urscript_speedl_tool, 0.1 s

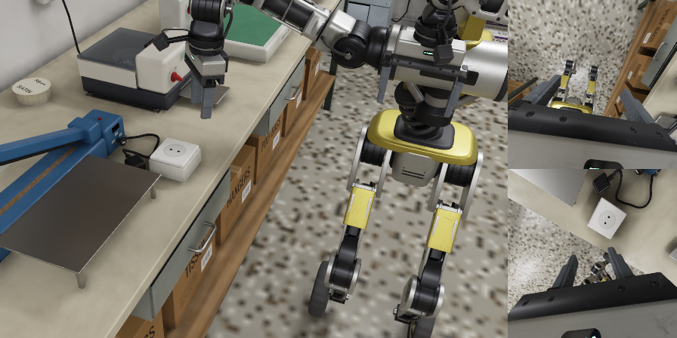R -82 538 899, -8 100 -4, -39 0 92, 56. L 317 452 798, 0 100 0, -94 0 34, 110. Camera 1589, 3 61 79, 100 -5 0

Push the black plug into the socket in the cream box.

speedl(in_tool([0.174, 0.044, 0.110, -0.15, 0.13, 1.25]), a=5) # right
rq_move(125) # right
speedl(in_tool([0.000, 0.000, 0.000, 0.00, 0.00, 0.00]), a=5) # left
rq_move(0) # left
